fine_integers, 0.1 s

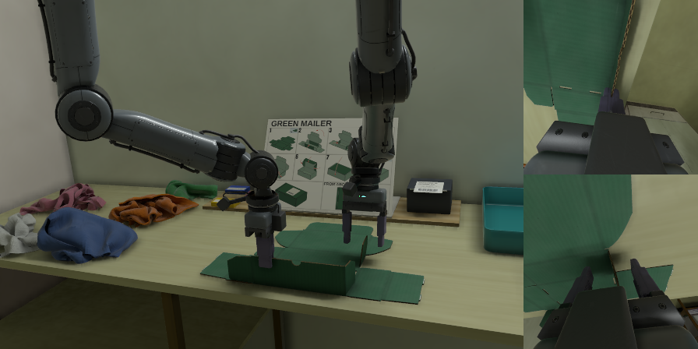R 434 -143 52, -17 1 -99, -2 -100 0, 70. L 251 35 62, -1 1 -100, -100 1 1, 2. Base. Camera -650 -366 525, 88 39 -26, 38 -92 -8
43419,-14267,5234,-31245,304,2699,7000,25110,3488,6192,-22086,22304,231,238,0,0,0

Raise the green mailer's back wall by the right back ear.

43401,-14324,5233,-31249,308,2695,3000,24845,3486,5704,-22156,22416,234,0,-7,10,0
